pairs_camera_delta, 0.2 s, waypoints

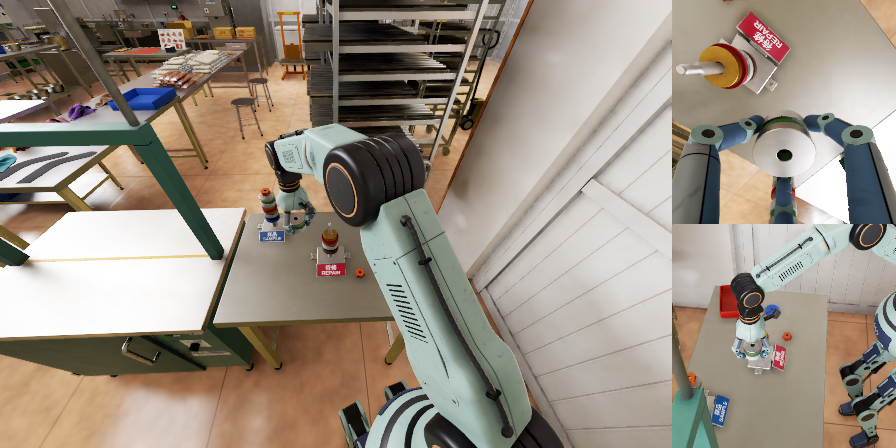R -130 -1 744, 1 70 71, -98 14 -13, 50, tips 0 -33 146, 29 17 146, -29 16 146. Base. Camera 718, 0 -69 -72

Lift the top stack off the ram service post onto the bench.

position x=-24 y=+69 z=+72 rotation rx=+0.3 ry=+3.9 rz=+4.4 grip=-14 thumb thumb_x=+0 thumb_y=+21 thumb_z=-8 index index_x=-27 index_y=-15 index_z=-13 middle middle_x=+27 middle_y=-15 middle_z=-13 | base forward=-1 left=+0 turn_left=+0.0
